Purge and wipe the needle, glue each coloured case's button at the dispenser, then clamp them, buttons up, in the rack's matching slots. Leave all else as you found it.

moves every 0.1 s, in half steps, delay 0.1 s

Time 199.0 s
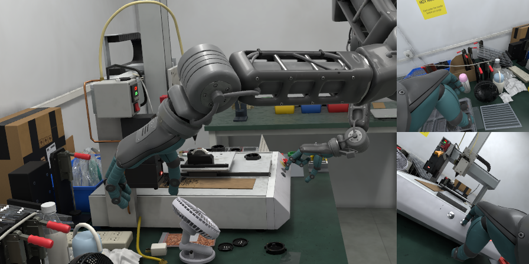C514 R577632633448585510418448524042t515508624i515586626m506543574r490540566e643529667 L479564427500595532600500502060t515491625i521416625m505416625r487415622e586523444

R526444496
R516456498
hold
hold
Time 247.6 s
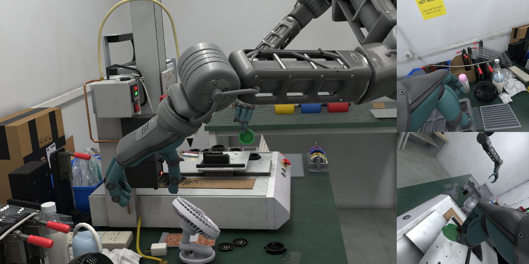C514 R532592637474596495492493401001t516536625i516559625m507545566r490541559e608492695 L478563432500595532600500501060t515491625i521416625m505416625r487415622e585523450

B516450483
R498500504 B519443481
B521438479
B523435479
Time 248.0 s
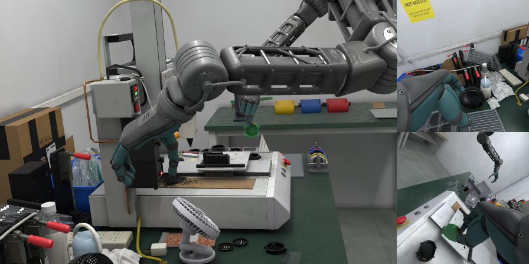C514 R540592663473596497487493401001t516536625i516559625m507545566r490541559e619492718 L476564460502595532600500496060t515491625i521416625m505416625r487415622e584523474

Rt500506498 B524435478
B525438479
B524443480
B522449482
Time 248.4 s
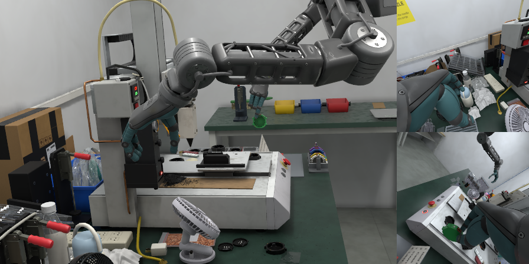C514 R550592695473596499481493402001t515536625i516559625m507545566r490541559e632492744 L474564497504595532600500490060t515491625i521416625m505416625r487415622e582523503

B519457485
B515467489
B510478492
B505490496
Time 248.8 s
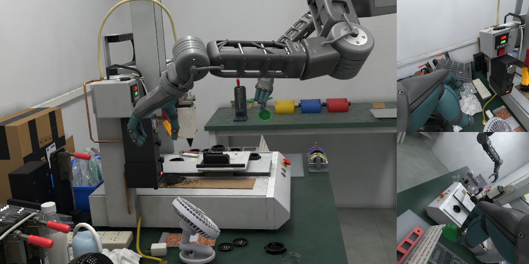C514 R557592716473596500478493403001t515536624i516559625m507545566r490541559e640492759 L474564521505595532599500486060t515491625i521416625m505416625r487415622e582523521

hold
hold
hold
hold
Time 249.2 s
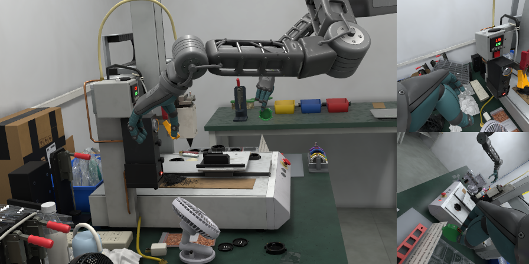C514 R557592716473596499477493403001t515536624i516559625m507545566r490541559e640492760 L473564522505595532599500486060t515491625i521416625m505416625r487415622e581523521

hold
hold
R526514502500500498500
R554530503498498496500
